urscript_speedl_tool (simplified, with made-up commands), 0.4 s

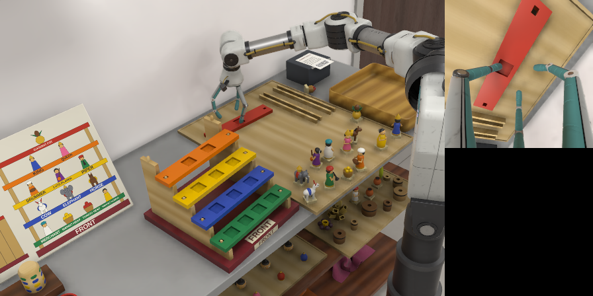R -56 993 1624, -7 99 8, -61 -11 78, 80, tips 0 -50 200, 39 23 199, -39 23 199. Base. Camera 1028, -5 57 82, 100 9 0

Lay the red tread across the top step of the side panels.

speedl(in_tool([0.001, -0.028, -0.014, 0.19, 0.01, 0.00]), a=5)
rq_move(128)
set_thumb([0.000, 0.013, 0.000])
set_index([0.003, 0.000, 0.000])
set_middle([-0.003, 0.000, 0.000])
set_base([0.000, 0.000, 0.000])
